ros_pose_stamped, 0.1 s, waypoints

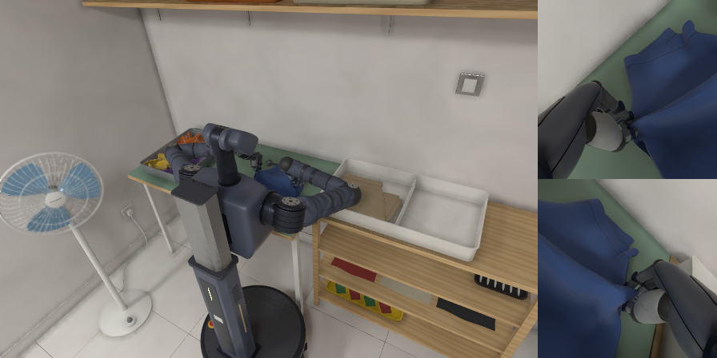R 509 10 826, 1 0 -100, 99 12 1, 0, tips 15 47 123, 22 62 126, 4 51 124, -13 50 122, -28 53 109. L 508 233 844, 1 0 -100, -100 1 -1, 0, tips 15 -36 124, 21 -50 126, 5 -49 126, -13 -47 122, -27 -49 109. Base. Camera -640 -687 1880, 64 48 -60, 54 -84 -9
right_pose: {position: {x: 0.5089, y: 0.0105, z: 0.8256}, orientation: {x: 0.664, y: 0.748, z: 0.006, w: 0.004}}
right_gripper: {position: 0.0000}
right_thumb: {thumb_x: 0.0146, thumb_y: 0.0467, thumb_z: 0.1230}
right_index: {index_x: 0.0220, index_y: 0.0618, index_z: 0.1260}
right_middle: {middle_x: 0.0038, middle_y: 0.0508, middle_z: 0.1243}
right_ring: {ring_x: -0.0129, ring_y: 0.0503, ring_z: 0.1218}
right_little: {little_x: -0.0281, little_y: 0.0529, little_z: 0.1089}
left_pose: {position: {x: 0.5080, y: 0.2326, z: 0.8435}, orientation: {x: -0.702, y: 0.712, z: -0.004, w: 0.003}}
left_gripper: {position: 0.0000}
left_thumb: {thumb_x: 0.0148, thumb_y: -0.0356, thumb_z: 0.1241}
left_index: {index_x: 0.0214, index_y: -0.0503, index_z: 0.1256}
left_middle: {middle_x: 0.0046, middle_y: -0.0488, middle_z: 0.1257}
left_ring: {ring_x: -0.0127, ring_y: -0.0471, ring_z: 0.1219}
left_little: {little_x: -0.0271, little_y: -0.0490, little_z: 0.1095}
base: {forward: 0.0000, left: 0.0000, turn_left: 0.000}

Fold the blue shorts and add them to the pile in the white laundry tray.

right_pose: {position: {x: 0.5090, y: 0.0107, z: 0.8488}, orientation: {x: 0.663, y: 0.749, z: 0.009, w: 0.000}}
right_thumb: {thumb_x: 0.0165, thumb_y: 0.0583, thumb_z: 0.1183}
right_index: {index_x: 0.0209, index_y: 0.0517, index_z: 0.1230}
right_middle: {middle_x: 0.0041, middle_y: 0.0495, middle_z: 0.1239}
right_ring: {ring_x: -0.0129, ring_y: 0.0509, ring_z: 0.1218}
right_little: {little_x: -0.0280, little_y: 0.0532, little_z: 0.1089}
left_pose: {position: {x: 0.5085, y: 0.2329, z: 0.8583}, orientation: {x: -0.702, y: 0.712, z: -0.006, w: 0.006}}
left_thumb: {thumb_x: 0.0172, thumb_y: -0.0557, thumb_z: 0.1167}
left_index: {index_x: 0.0195, index_y: -0.0357, index_z: 0.1197}
left_middle: {middle_x: 0.0048, middle_y: -0.0432, middle_z: 0.1227}
left_ring: {ring_x: -0.0127, ring_y: -0.0477, ring_z: 0.1219}
left_little: {little_x: -0.0270, little_y: -0.0490, little_z: 0.1095}
